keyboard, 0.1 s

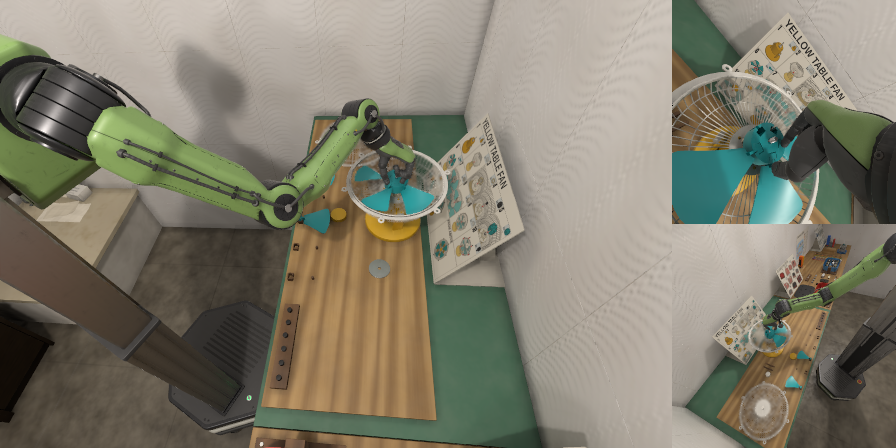R 114 672 658, -6 98 -19, 99 8 11, 14, tips 15 26 124, 15 68 126, 6 43 74, -10 40 66. Base. Camera 887, -5 79 61, 100 7 0

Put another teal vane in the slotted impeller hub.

> a4 f1 s1 e1 x1
